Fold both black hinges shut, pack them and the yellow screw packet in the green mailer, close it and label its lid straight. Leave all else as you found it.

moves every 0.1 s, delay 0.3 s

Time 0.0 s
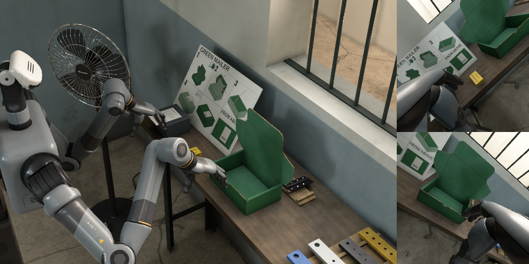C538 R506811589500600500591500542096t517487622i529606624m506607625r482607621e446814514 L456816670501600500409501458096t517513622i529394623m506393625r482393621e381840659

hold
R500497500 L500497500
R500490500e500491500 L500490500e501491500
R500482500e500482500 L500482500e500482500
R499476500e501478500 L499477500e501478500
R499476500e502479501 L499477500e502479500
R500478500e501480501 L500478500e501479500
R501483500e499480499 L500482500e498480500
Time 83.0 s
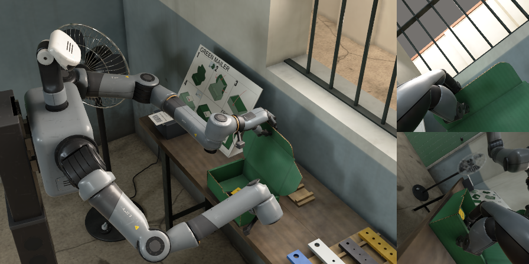C538 R549838589524588542446477581004t516537623i524556625m506558624r486559621e471805520 L565792635558575531435566462000t516462623i524448624m506447624r487446622e456774674

L497515501506499487500
L498517501506499490500
L500518502504499493500
L501518503502500495500
L501517503
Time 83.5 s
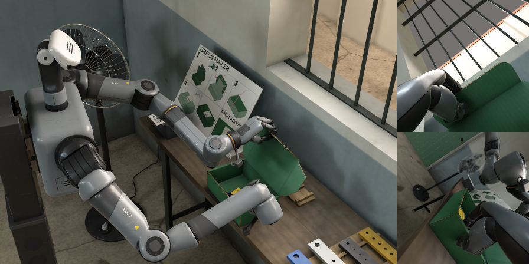C538 R549838589524588542446477581004t516537623i524556625m506558624r486559621e471805520 L566797636576550541457586473000t516461622i524448624m506446624r487445622e455780672

L501516503
L500511502
L497505500
L487494493e500495509
L476484487e500492515
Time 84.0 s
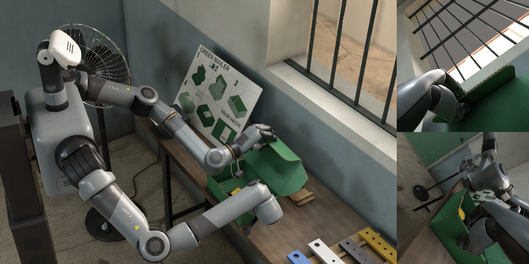C538 R549838589524588542446477581004t516537623i524556625m506558624r486559621e471805520 L567803636580542543465591478000t517461622i524448624m506447623r487447621e454784668

L470482484e499495514
Rt506531485 L468486483e498498511
L467491482e498501507
L466495482e498504503
L469500483e497506501
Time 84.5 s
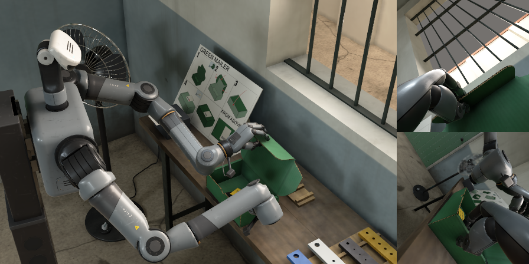C538 R549838588524588542446477581004t516537623i524556625m506558624r486559621e471805520 L558798632580542543465591478000t517462623i524449623m506448623r487448620e454782673

Rt504524490i499484493m500493496r500497499 L474503486t504478491i499512495m500505498r500504498e498506498
Rt501508497i500494498m500498499r500499500 L486502493499499501500t501492497i500504498m500502499r500501500
Rt500499500i500501500m500501500r500501500 L497499499498499503500t500501500i500499500m500499500r500499500
Rt500499500i500501500m500501500r500501500 L502497501497500504500i500498500m500498500r500498500
Rt500499500i500502500m500502500r500502500 L502497502498500503500t500501499i500498500m500498500r500498500
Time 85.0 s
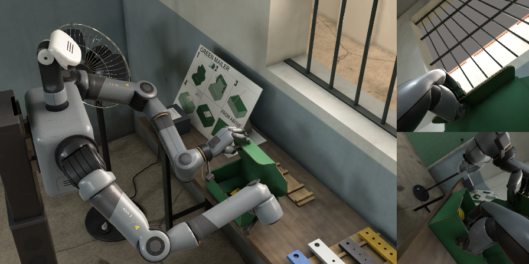C538 R549838589524588542446477581004t517536623i524556625m506558624r486559621e471805520 L541795623580542543464591477000t517462623i524449623m506448623r487448620e452783675

Rt500499500i500502500m500502500r500503500 L502496502498500503500t500501499i500498500m500497500r500497500
R500498500t500495500i501507500m500506500r499506500 L501495501498500503500t500505500i501493500m500494500r499493500
R500488500t500489500i501512500m500511500r499510500 L494489497498500504500t500511501i501486501m500488501r499486500
R500476500t500497500i500503499m500501500r500501500 L486482492498500504500t500511501i501486501m500487502
R500468500t500495500i500504499m500504500r500504500 L482478490498500504500r499490501
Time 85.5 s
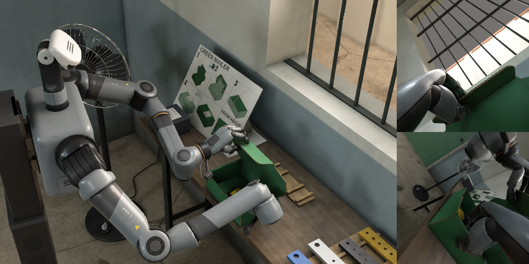C538 R549838589524588542446476581010t516533623i525559625m506560625r486562621e471805520 L541794623577548542459588474003t516465622i524446624m506445623r487445620e452783676

R499469500t500496500i500504500m500504500r500504500 L483479491498500503500m500495501
R500481500r500504500 L491488495499500502500i500498500
Ri500504500m500503500 L498496499
R501500501 Le502496500
hold
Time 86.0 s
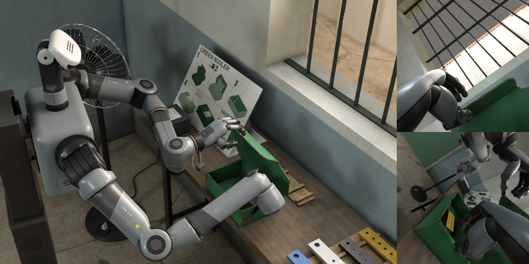C538 R549825589524588542446477581026t516526624i525567625m506568625r485569621e473802518 L534785619573555539453583471029t516476623i526431625m506431625r485430621e453781677

hold
hold
hold
L499500500
hold
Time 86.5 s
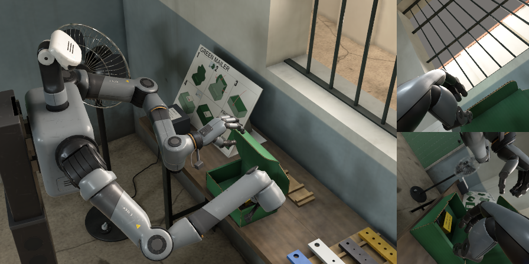C538 R549824589524588542446477581032t516522624i526571625m506571625r485571621e473802518 L534784619573556539453583471031t516477623i526430625m506430625r485430621e453780677

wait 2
R502498494501505506500t500501500i500499500m500499500r500499500 L487499506493502502500
R504497488501510512500 L475499513486505504500
R505497486501511514500 L473499519484506504500
R506497486502511514500 L477500523484506504500e477511534
R508498486502511514500 L484503526484506505500e473509535
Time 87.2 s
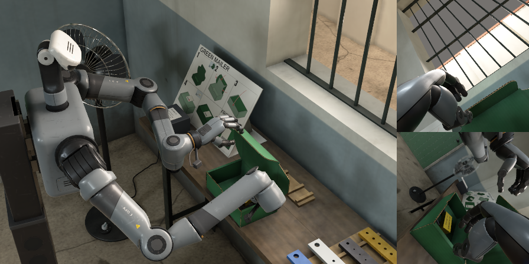C538 R549824588522588542449474582032t516523624i526571625m506571625r485571621e473802518 L532784620573558536451581468031t516477623i526430625m506430625r485430621e452781679

R509499486501511514500 L489505529484506505500e469509535
R510499488501511514500 L494507531484506504500e466508534
R511499490502511514500 L497508532484506504500e464506532
R513498492502511514500 L500508532484506504500e463503529
R514499493501511514500 L503509532484506504500e462501526
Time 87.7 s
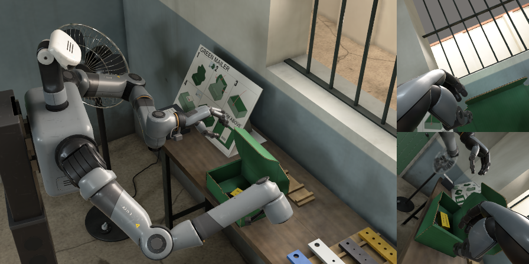C538 R553823580506591541476462589030t516523624i526570625m506570625r485570621e475799517 L521786632570571507440564452031t516477623i526430625m506430625r485430621e438787698

R515498495501511514500 L506510531484506504500e464499522
R516497497501511514500 L507511530484506504500e466498519
R515496498502511514500 L507513530484506504500e469497516
R515494498502511514500 L508514530485506503500e472496513
R514493498501511514500 L509515529484506503500
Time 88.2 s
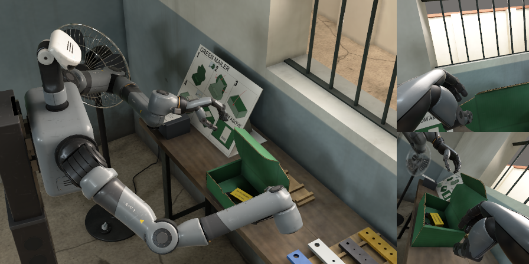C538 R559822576490589544507456590030t516523624i526570625m506570625r485570621e479796520 L521791648563574476429542444031t516477623i526430625m506430625r485430621e418789714

R513492498501511514500 L509516527484506504500
R513491497501511514500 L508519525484506504500
R513491497502511514500 L509522522484506503500
R512491498502511514500 L513523515484506503500
R512491499502510514500 L515521507485506503500
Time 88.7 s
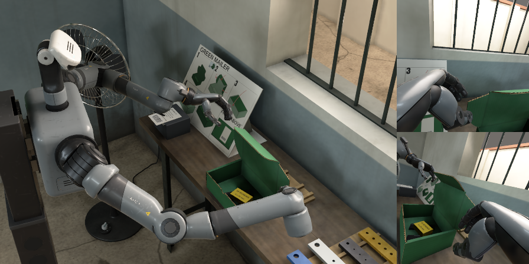C538 R567818575475583550537460584030t516523624i526570625m506570625r485570621e485790525 L526799663552567447419519444031t516477623i526430625m506430625r485430621e404786720

R512490500502510514500 L510512502491504502500
R512491501501511514500
R511492503501511514500
R510492505502510514500
R510495509502510514500
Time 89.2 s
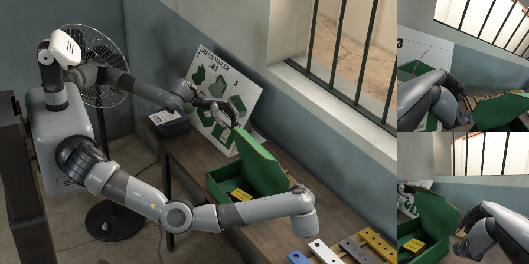C538 R574813574465572559563471572030t516523624i526570625m506570625r485570621e489784529 L532809669541553426413500451031t516477623i526430625m506430625r485430621e404784721

R510498511502511514500
R508500512502511514500
R506501511502509514500
R504500507501506508500
R501500503500502502500 L500500500
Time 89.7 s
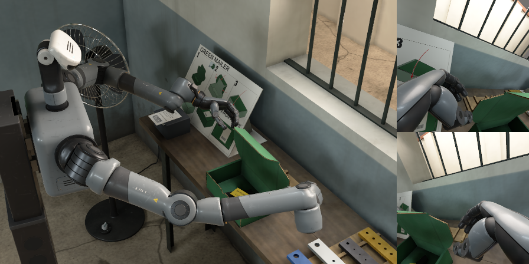C538 R579809578459560569582490557030t516523624i526570625m506570625r485570621e491781532 L532809669541553426413500451031t516477623i526430625m506430625r485430621e404784721

hold
hold
hold
R500499500
hold
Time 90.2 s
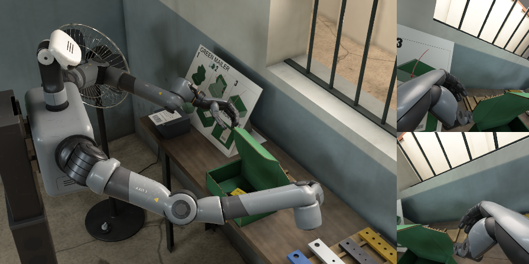C538 R581809582458553574587500549030t516523624i526570625m506570625r485570621e491782534 L532809669541553426413500451031t516477623i526430625m506430625r485430621e404784721

R500499499
R500499499
hold
hold
R493499510501500499500t500503500i500498500m500497500r500497500 L507501488500500499500t501497500i500502500m500503500r500504500
R485499521501499498500t500505500i500495500m500495500r500495500 L513502476501501498500t501495500i500504500m500505500r501506500
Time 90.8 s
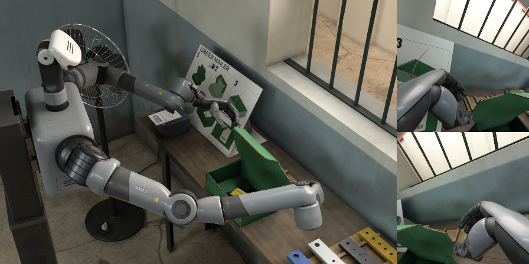C538 R581809581458553574587500549030t516523624i526570625m506570625r485570621e491782533 L532809669541553426413500451031t516477623i526430625m506430625r485430621e404784721

R482500524501499498500m500495500e485523485 L516502471502501497500i500504500m500505500e520515486
R484499522502499498500t500504500i500495500m500495500r500495500e487516488 L515502474502501497500t500496500i500505500m500504500r500504500e519513486
R489499514t500501500i500499500m500499500 L509501484t500497500
R496499505t501507498i500496499m500498499r500498500 Lt500497499
Rt500501500i500499500m500499500 Lt500499500
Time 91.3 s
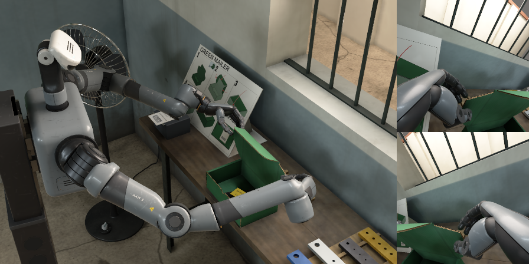C538 R575808590459553574586497550021t516528624i525566625m506565625r486566621e487789529 L537810659542553427412504452022t517473623i525434625m506435625r486435621e410789717

Rt501505499i500497500m500498500r500495500 Lt500498500i500501500m500501500r500504500
Rt500498501i500500501r500498500 Lt500494499i500504499m500503499r500505500
Rt500503500i500496500m500495500r500495500 L499500499t500497500i500504500m500505500r500505500
Rt500502501i500495500r500495500 Lt500497500i500504500m500505500r501506499
Rt500504500i499494500m500495500 Lt500499501i500503500m500504500r501506500
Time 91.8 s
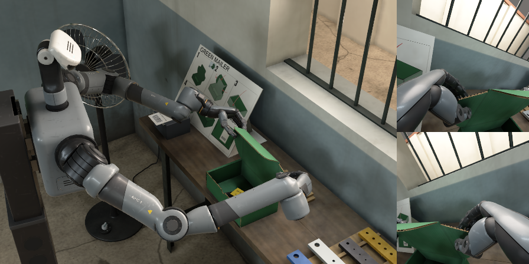C538 R573808592459553574586496551014t517532623i525563624m506563624r486561621e485792527 L539810657542553427412504452016t517469623i525437625m506437625r486438621e413792715

Rt500504500i500495500m500495500r500495500 Lt500498501i500504500m500505500r501506500
Rt500504500i499495500m500495500r500495500 Lt500497500i500504500m500505500
Rt500504500i499494500m500495500 Lt500495500i500504500m500505500
Rt500504500i500499500m500496500 Lt500499500i500504500m500504500
R499500500t500502499i500497498m500499499r500496500 Lt500499500m500501500
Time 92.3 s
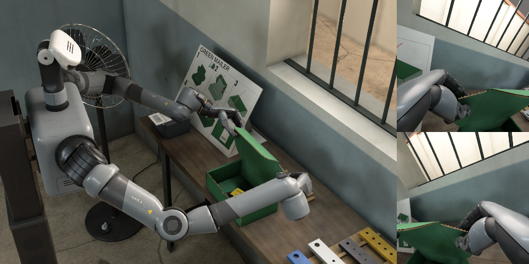C538 R573808592459553574586496551004t517536623i524557625m506556625r487555621e485792527 L538810656542553427412504452006t517465624i524443624m506444625r487447621e413792715

Rt501508497i500494497m500498498r500496500 Lt500493498i500502499m500501499r500502499
Rt501514495i499491497m500497498r500497499 Lt501487496i500504498m500503498r500503499
Rt502516494i499491497r500496498 Lt502483494i500506497m500504498
Rm500496499 Lt502485494
Ri499491496m500496498r500497499 Li499507497m500505497r500503498
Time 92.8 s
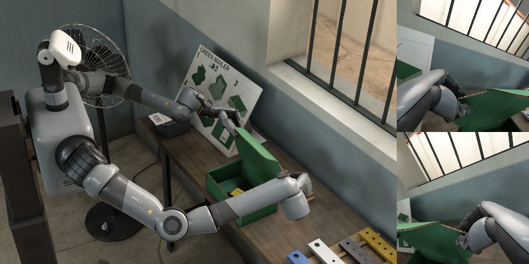C538 R573808592459553574586496551000t517537623i524554624m506553624r487551622e485792527 L538810656542553427412504452000t517463624i524447624m506447625r487448621e413792715

R499499500 Lr500504498
L499499499r500503499
R498499499 Lm500505498r500502499
R498499499500501500500 L498499498500499500500
R496499498500507500500 L496499496500494500500
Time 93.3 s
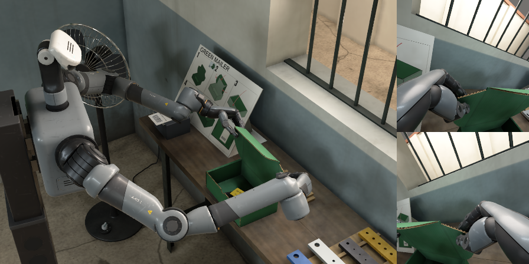C538 R573808592459553574586496551000t517538623i524553625m506552624r487550621e485792527 L539810656542553427412505453000t517462623i524447624m506448624r487449621e413792714

R493499497500513500500 L494500494499487500500
R490499497500516500500 L493499493499483500500
R490499498501517501500 L493499492499483500500
R491499499501517501500m500497499r500496498 L494500492499483500500
R491500501501516501500 L495500492499483500500
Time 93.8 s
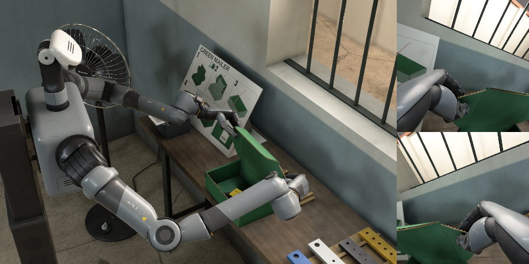C538 R571808591469553579592496539000t517538623i524553624m506552624r487551622e479796521 L537810655552553432419504441000t517462623i524447624m506448624r487449621e411799711

R490499503501516501500 L496500490499484500500e507517478
R489499504501516501500 L497499488499484500500
R488499506501515501500 L497499487499484500500
R488499507501515501500 L498499487499484500500
R489500507501516501500 L499499487499484500500
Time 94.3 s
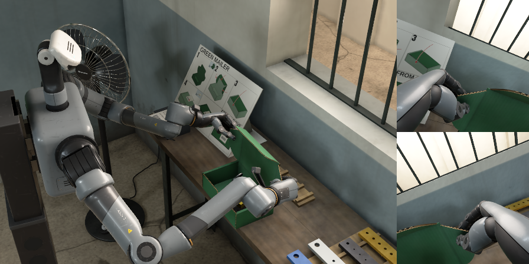C538 R568808590495553585600498508000t517539623i524554625m506553624r487551621e466801509 L535810653570552452442503419000t517461623i524447624m506448624r487448621e411812699

R490500507501516500500 L499500487499484500500
R489501508500516500500 L499500486499484500500e517503474
R489501509501516500500 L500500486500484499500e519501474
R490502509501516499500r500499500 L501501486501484499500t502487496i499510497r500500501e519500472
R490502509501516499500 L501501485501484499500e519499471
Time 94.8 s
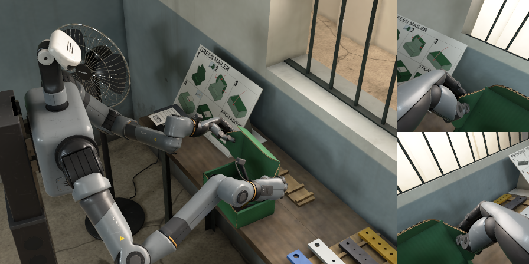C538 R563808592520552583597499477000t517539623i524555625m506552624r487548620e457811511 L533809649581552474469501405000t517461623i524446624m506448624r487450620e417818686

R490503510501516499500 L502501486500484499500e519497470
R489503510501515499500 L501502486501485499500t501486495i499510496r500502499e517496472
R487506508501509496500 L498505485503491497500
R486509505501502493500 L495508485505497495500
R484512504502499492500e473507500 L493510485506500494500
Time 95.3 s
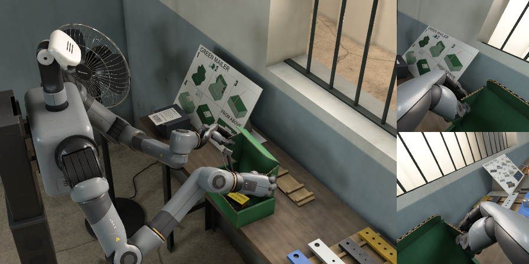C538 R559808594547550573585498447000t518539623i524556625m506553624r487548621e448824526 L533809643586551502501502400000t518462623i524445625m506448624r487450621e426818671

R485513505502499492500t500513496i499487496e473506501 L494512485506501494500
R488513505500498494500e477505503 L495512487506502497500
R491513504499498496500e482503502 L496512489505502499500t500488496i499512496
R493513504498498496500 L497512490504502500500
R494514504497498496500 L497512491504503501500
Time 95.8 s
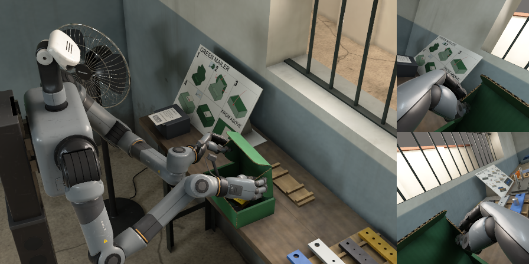C538 R551810593559541570580487441002t518539623i525560626m506555626r487547620e434829531 L529812638591540514510512401000t518461623i524442626m506446625r487452620e427818666

R496514502497497497500 L497513493505504502500
R497515502497495497500 L497513495506504502500
R498514501496495496500 L498513497506504501500
R498514500496495496500 L498513498505505501500t499490496i499515494m500507496
R499514500496495496500 L497513499506505502500
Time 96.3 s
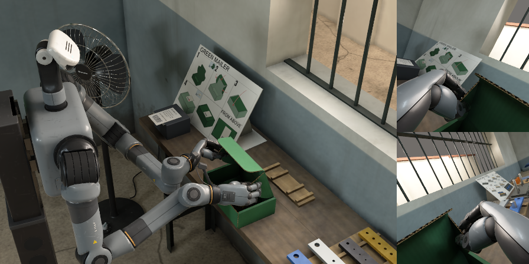C538 R547814591562537569578478442002t518539623i525561627m506554625r487547620e425831533 L524816635591537517509522403001t518460623i525440626m506446625r487452620e426819667

R500513501495495496500t500509497i499486496m500497499r500499500 L498512499507505503500
R502510501t500503499i500495499m500499500r500499500 L500509499
R503506500498498500500t500499500i500501500m500501500r500501500
Rt500499500i500501500m500502500r500502500 Lm500504498
Rt500498500i500502500m500503500r500503500
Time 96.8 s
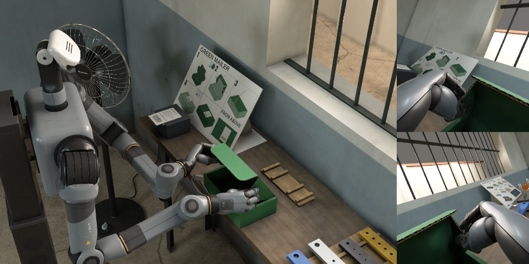C538 R546819588562535570579467448001t518539623i525561627m506553625r487547620e419831533 L521820635592535516504533406000t518461623i525441625m506448624r487452620e423820671

Rt500497500i500502499m500504500r500504500
R501502501t500494500i501505499m500508500r499508500
R495501497t499490500i501510499m500511500r499516501
R488499493t499492500i501504497r499513501 L503504499
R481497488i500500498m500505500r499509500e482495486
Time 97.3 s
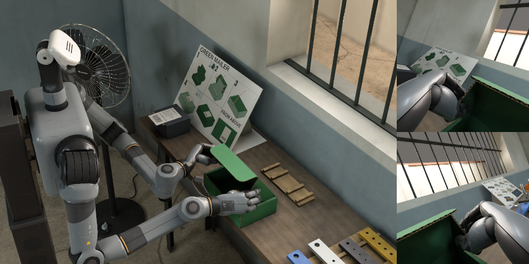C538 R546819588561536571579466449008t518536623i525565627m506556625r487550620e419831532 L521820635592536516504533406000t518461623i525441625m506448624r487452620e423820671

R481496483499500500500i500495499m500501500r500504500e481492480 L502504499
R494497470495498499500t500494500i500502500m500505500r499508500
R509496461491495499500t500489500i501508500m500511500r499511500 Lt498489496i499514495m500503499
R510488474489493502500t500484500i501514500m500515500r499514500 Li499515495
R504479495488492506500t500482500i502517500m500516500r499516500 L502504499
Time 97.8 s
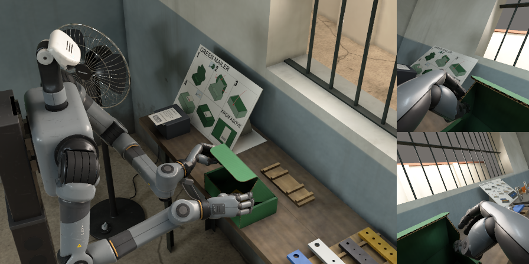C538 R538818582560537570580465450023t517528623i525568625m506566625r486565621e412828526 L522820635592536516503533406000t518461623i525441625m506448624r487452620e423820671

R501475506487491507500t500481500i502517500m500518500r498519500
R502475508486491507500t500482500i502517500m500519500r498517500
R503476508486491508500t500483499i501514500m500519499r498519500e544429462
R505476508487491508500t500486498i501511499m500515499r499512500e542424473
R506476510487491507500e538424485
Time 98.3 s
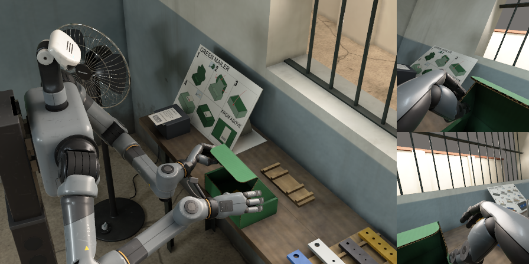C538 R540809574546557568588463471069t517504624i527590625m506589625r484589621e426808495 L522820635592536516503533406000t518462623i524442625m506449624r487452620e423820671

R507478514487491507500i501505499m500504500r500505500
R507481518487491507500
R507483518487492507500t500499500e529449512
R506486518487492507500e527476515
R504490521487491507500e528500515
